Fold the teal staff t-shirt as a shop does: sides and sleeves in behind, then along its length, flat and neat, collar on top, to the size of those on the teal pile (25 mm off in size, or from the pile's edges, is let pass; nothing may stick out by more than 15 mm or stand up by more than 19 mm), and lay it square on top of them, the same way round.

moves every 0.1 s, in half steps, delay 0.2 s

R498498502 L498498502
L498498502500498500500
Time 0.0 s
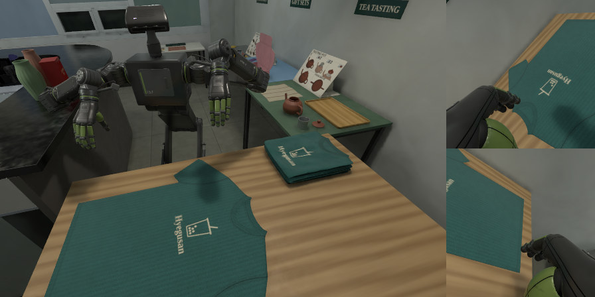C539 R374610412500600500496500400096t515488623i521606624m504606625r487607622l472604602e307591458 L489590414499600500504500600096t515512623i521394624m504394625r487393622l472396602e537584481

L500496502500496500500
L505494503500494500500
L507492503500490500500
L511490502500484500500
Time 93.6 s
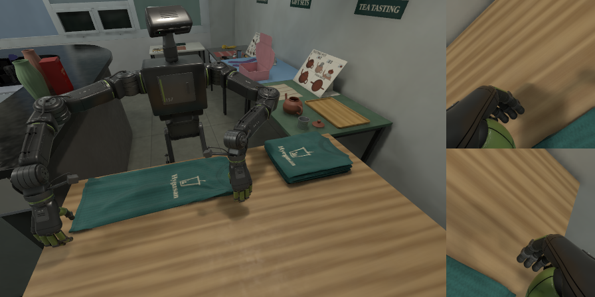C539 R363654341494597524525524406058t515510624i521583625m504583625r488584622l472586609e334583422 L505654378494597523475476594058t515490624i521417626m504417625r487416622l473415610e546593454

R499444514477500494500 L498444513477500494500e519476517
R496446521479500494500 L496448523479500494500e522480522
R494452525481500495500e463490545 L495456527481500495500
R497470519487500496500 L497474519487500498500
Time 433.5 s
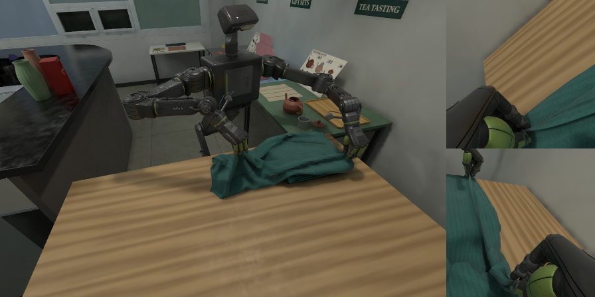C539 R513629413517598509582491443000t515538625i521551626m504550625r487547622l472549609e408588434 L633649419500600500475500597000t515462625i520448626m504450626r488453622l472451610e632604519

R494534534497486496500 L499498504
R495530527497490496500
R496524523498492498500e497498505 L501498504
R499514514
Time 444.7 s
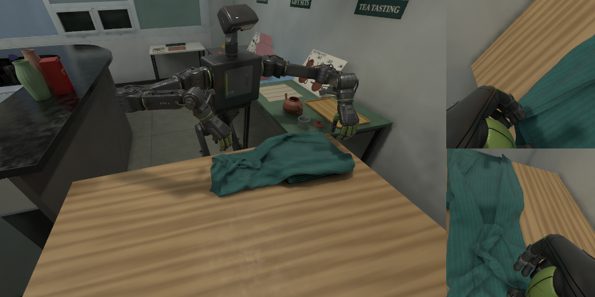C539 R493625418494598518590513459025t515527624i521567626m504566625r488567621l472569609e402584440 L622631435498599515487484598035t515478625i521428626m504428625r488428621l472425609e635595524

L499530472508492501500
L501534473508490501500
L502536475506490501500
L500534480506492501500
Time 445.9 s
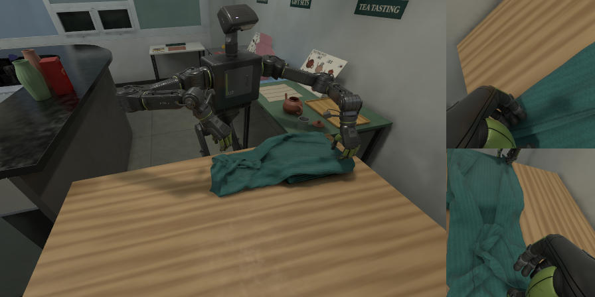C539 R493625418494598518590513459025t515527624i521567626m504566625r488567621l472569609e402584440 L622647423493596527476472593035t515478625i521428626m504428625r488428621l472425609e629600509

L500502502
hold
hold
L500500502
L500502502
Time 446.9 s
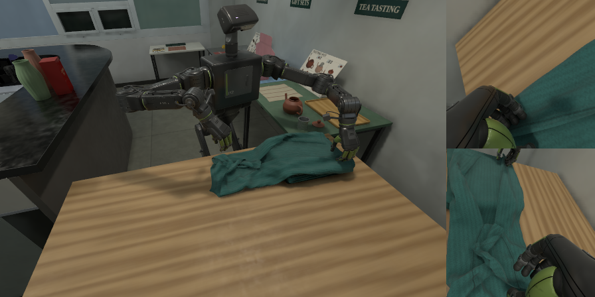C539 R493625418494598518590513459025t515527624i521567626m504566625r488567621l472569609e402584440 L622649423493596527476472593035t515478625i521428626m504428625r488428621l472425609e628601509

hold
L500502502
hold
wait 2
L500500502
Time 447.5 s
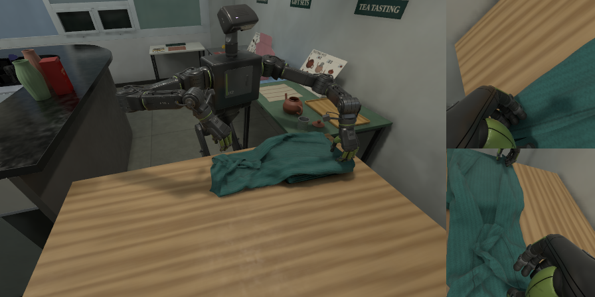C539 R493625418494598518590513459025t515527624i521567626m504566625r488567621l472569609e402584440 L622650423493596527476472593035t515478625i521428626m504428625r488428621l472425609e628601509

L500502502
L500502502
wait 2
L499500506
L498500511i500499499
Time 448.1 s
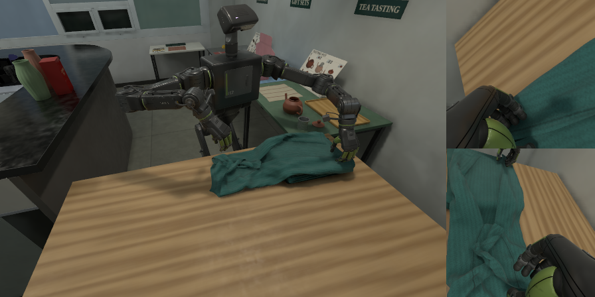C539 R493625418494598518590513459025t515527624i521567626m504566625r488567621l472569609e402584440 L622650423493596527476473593035t515478625i521429626m504429625r488428621l472425609e628601509

L497500517m500499500
L498500521e509492515
L498500523e509494517
L498498523i499501501
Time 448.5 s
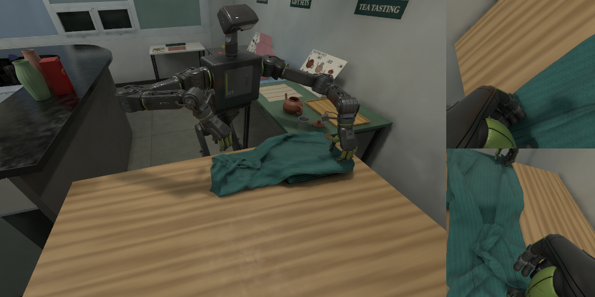C539 R493625418494598518590513459025t515527624i521567626m504566625r488567621l472569609e402584440 L622650426493596527476473593036t515478625i521427625m504428625r488428621l472425609e630601512

L497500519
L498500513
Li500502500m500501500
hold
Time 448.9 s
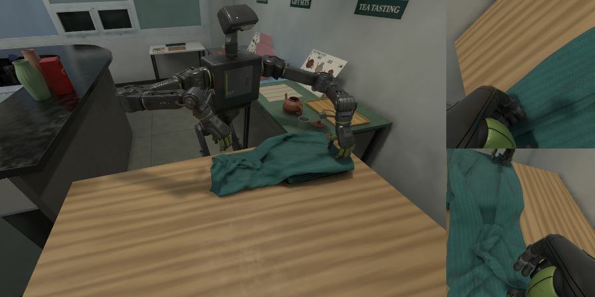C539 R493625418494598518590513459025t515527624i521567626m504566625r488567621l472569609e402584440 L621650429493596526476473593036t515478625i520427626m504427625r488428621l472425609e631601515

Li501503500
hold
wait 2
L499498506i500501499
L498498513i500500499
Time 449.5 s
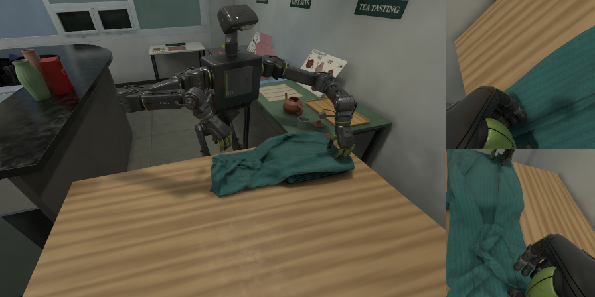C539 R493625418494598518590513459025t515527624i521567626m504566625r488567621l472569609e402584440 L621650429493596527476473593035t515478625i521429626m504428625r488428621l472425609e631601515

L497498519
L496498523
L494498525i500499500
L495498527
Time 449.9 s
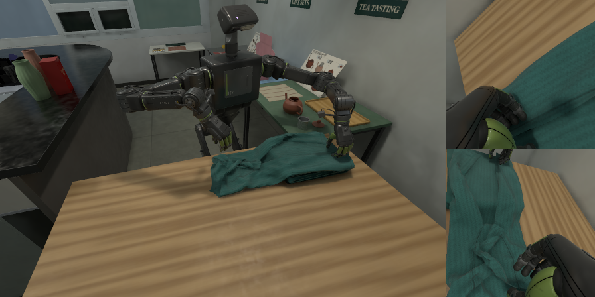C539 R493625418494598518590513459025t515527624i521567626m504566625r488567621l472569609e402584440 L621650432493596527476473593035t515478625i521429625m504428625r488428621l472425609e632601518

L495498527i499500501
L494498523i499500501
L497498519
L499500514
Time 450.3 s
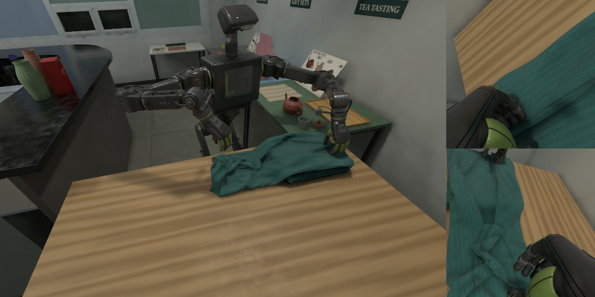C539 R493625418494598518590513459025t515527624i521567626m504566625r488567621l472569609e402584440 L619650438493596526476473593035t515478625i521428626m504428625r488428621l472425609e633601522

hold
hold
hold
Li500502499
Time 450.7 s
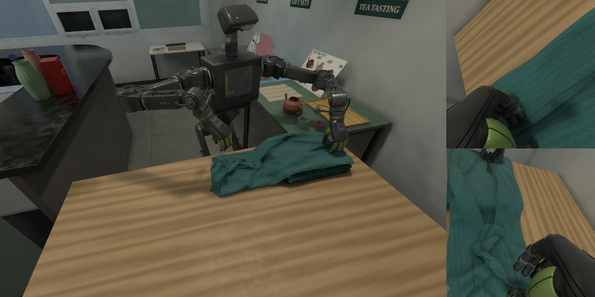C539 R493625418494598518590513459025t515527624i521567626m504566625r488567621l472569609e402584440 L619650439493596527476473593035t515478625i521428625m504428625r488428621l472425609e634601524

hold
L500496502t500507499i501495499m500493500r500493500l500494500
L501484504502502500500t500518500i501479500m500480500r500485501l501486500
L499472504502504500500t500529500i501464498m500466499r500473501l500478496
L499466504502504502500t500526499i500469497m500473499r500478501l500481494
L497464507502506502500t500516498i500486498m500484499r500485499l500488495
L492464514502508502500i499499500m500496500r500491499l500494497
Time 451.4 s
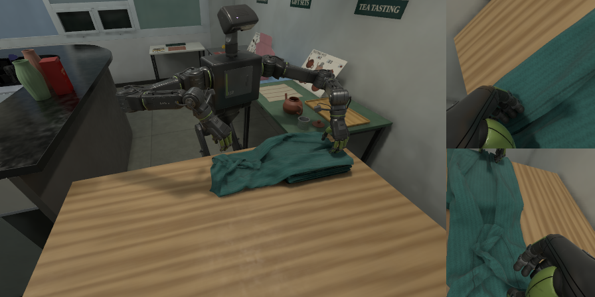C539 R493625418494598518590513459025t515527624i521567626m504566625r488567621l472569609e402584440 L619646440494596528478471593086t515502625i522399625m504401626r488406623l473407607e634599523

L487464521504508501500r500494499l500497499
L479464530504508501500i500502501l499497499
L474464535504510499500t500501500
L469470542506510501500
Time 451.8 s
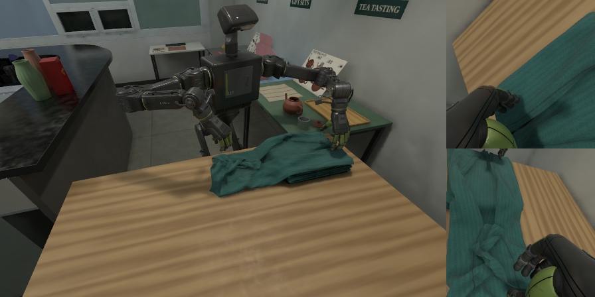C539 R493625418494598518590513459025t515527624i521567626m504566625r488567621l472569609e402584440 L617639443494595531483469593096t515512623i521393624m504393625r487394622l472397603e635596525

L468476546506510501500e505484517
L467484544506512501500
L469492542504510501500
L471500542504510501500
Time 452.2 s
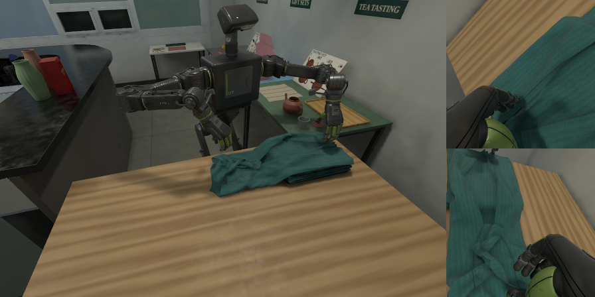C539 R493625418494598518590513459025t515527624i521567626m504566625r488567621l472569609e402584440 L611633452497594535491465593096t515513623i521394624m504393625r487393622l472397603e636593529

L471502542506510501500
L473504539504510499500
L474506537502508500500
L476510535504508501500
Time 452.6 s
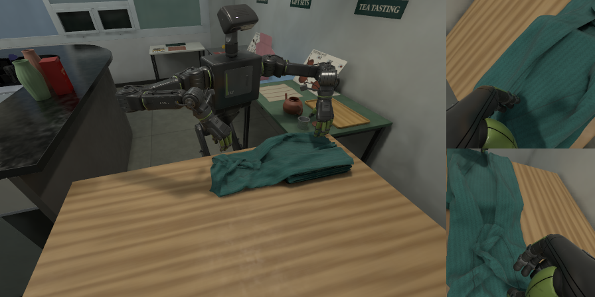C539 R493625418494598518590513459025t515527624i521567626m504566625r488567621l472569609e402584440 L604633461499592538498462592096t515512623i521394624m504393625r487393622l472397603e637593533

L477512532504508501500
L481512528502506500500
L484510523502504500500
L490506514
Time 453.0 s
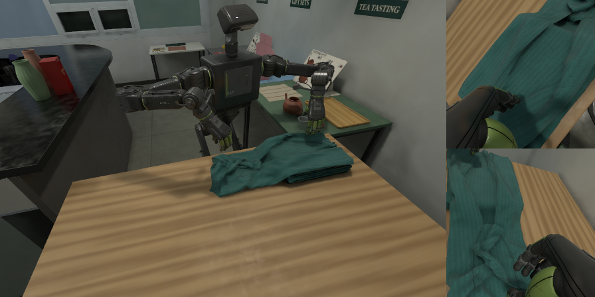C539 R493625418494598518590513459025t515527624i521567626m504566625r488567621l472569609e402584440 L599636468502592540504460591096t515512623i521394624m504393625r487393622l472397603e637594537

L497500505500502500500
L498498502
hold
L498500502
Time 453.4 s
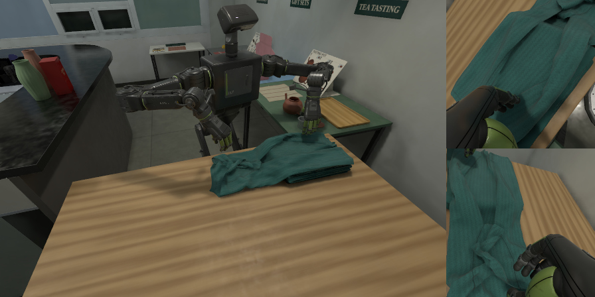C539 R493625418494598518590513459025t515527624i521567626m504566625r488567621l472569609e402584440 L597637470503591541505459591096t515512623i521394624m504393625r487393622l472397603e637594537

L496508501
L492516501
L488520502
L489522504
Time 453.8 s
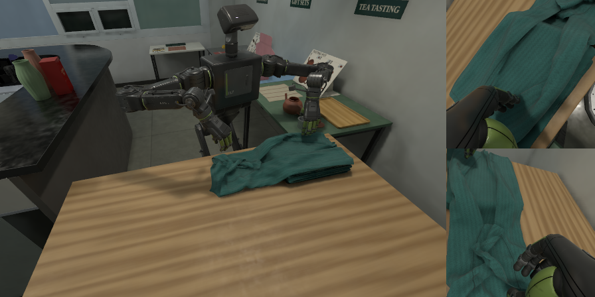C539 R493625418494598518590513459025t515527624i521567626m504566625r488567621l472569609e402584440 L597639470503591541505459591096t515512623i521394624m504393625r487393622l472397603e637595537

L491522504
L492518503
hold
L498502502
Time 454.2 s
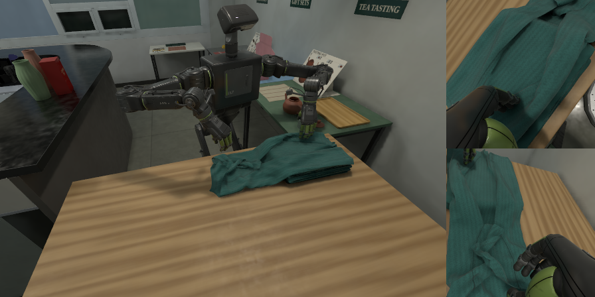C539 R493625418494598518590513459025t515527624i521567626m504566625r488567621l472569609e402584440 L594644471503591541505459591096t515512623i521394624m504393625r487393622l472397603e637597537

hold
hold
L500504502
L500510502
L500508502
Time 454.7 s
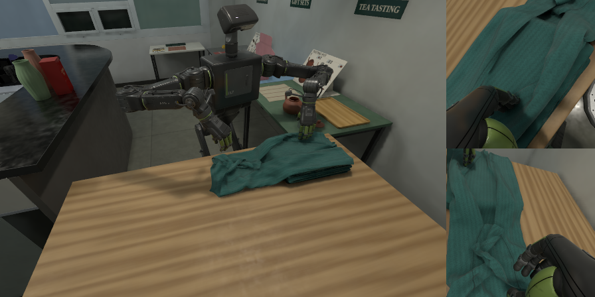C539 R493625418494598518590513459025t515527624i521567626m504566625r488567621l472569609e402584440 L594644471503591541505459591096t515512623i521394624m504393625r487393622l472397603e636598537

hold
hold
L500500500
L504500497
L507498493
